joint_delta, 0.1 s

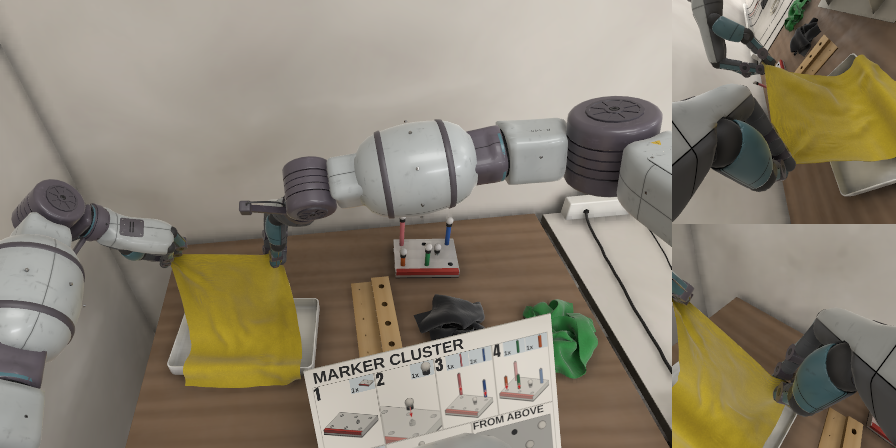R joints 99 9 -97 87 53 -66 93, 725 242 249, -10 25 -96, 99 -1 -11, 0, tips 22 50 153, 33 64 156, 6 60 155. L joints 63 53 -35 72 99 -78 -100, 782 460 250, 42 -3 -91, 9 100 0, 0, tips 13 -52 152, 27 -55 152, 6 -67 157. Torso joints 530. Base. Camera 28 240 931, 73 -14 -66, -24 -97 -6

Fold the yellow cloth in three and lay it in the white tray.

R496501496476503521483500t503522491i496481492m501492496 L521474488461484495494500t511479492i501510496m500513493 B500500500
